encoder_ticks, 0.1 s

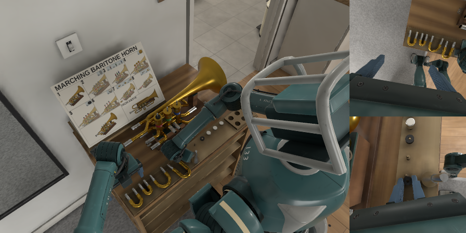R joints 76 -11 -115 71 -107 95 -19, 407 16 16, 15 -49 -86, -96 -30 0, 21. L joints 130 77 -123 125 -80 90 -135, 349 329 247, 1 0 -100, 0 -100 0, 110. Torso joints 355. Base. Camera -20 396 1037, 48 -37 -80, -64 -77 -3
2915,1922,744,2856,833,3124,1834,21,3531,2928,648,3467,1141,3074,512,110,355,0,0,2048

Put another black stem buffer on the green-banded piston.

2944,1925,764,2886,850,3148,1840,19,3531,2928,648,3468,1141,3074,512,110,355,0,0,2048
